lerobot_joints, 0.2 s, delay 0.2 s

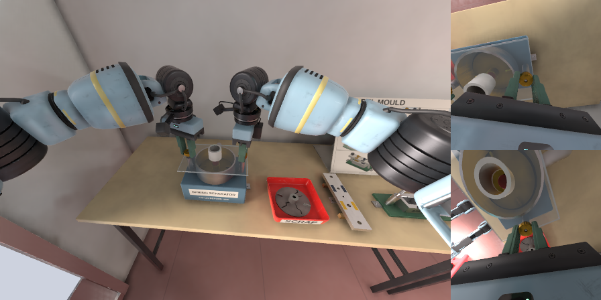R joints 128 11 -85 70 -87 98 164, 585 -37 158, 0 0 -100, 97 -25 0, 25. L joints 131 25 -90 78 -83 95 -152, 593 140 158, 0 0 -100, 42 91 0, 25. Torso joints 334. Base. Head 2 39. Camera 224 4 466, 78 3 -63, 4 -100 0
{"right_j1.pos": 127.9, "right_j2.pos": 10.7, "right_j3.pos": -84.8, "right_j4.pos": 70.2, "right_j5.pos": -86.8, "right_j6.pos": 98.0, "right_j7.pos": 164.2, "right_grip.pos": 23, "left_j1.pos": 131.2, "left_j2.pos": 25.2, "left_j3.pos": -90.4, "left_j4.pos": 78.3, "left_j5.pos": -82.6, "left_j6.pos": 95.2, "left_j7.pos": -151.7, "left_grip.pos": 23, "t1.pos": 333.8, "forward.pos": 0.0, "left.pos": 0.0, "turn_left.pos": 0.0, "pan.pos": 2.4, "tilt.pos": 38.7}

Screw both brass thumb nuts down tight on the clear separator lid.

{"right_j1.pos": 127.9, "right_j2.pos": 10.6, "right_j3.pos": -84.8, "right_j4.pos": 69.8, "right_j5.pos": -86.7, "right_j6.pos": 98.2, "right_j7.pos": 163.7, "right_grip.pos": 35, "left_j1.pos": 131.2, "left_j2.pos": 25.2, "left_j3.pos": -90.4, "left_j4.pos": 78.2, "left_j5.pos": -82.6, "left_j6.pos": 95.2, "left_j7.pos": -151.7, "left_grip.pos": 35, "t1.pos": 333.8, "forward.pos": 0.1, "left.pos": 0.1, "turn_left.pos": 0.0, "pan.pos": 2.4, "tilt.pos": 38.7}
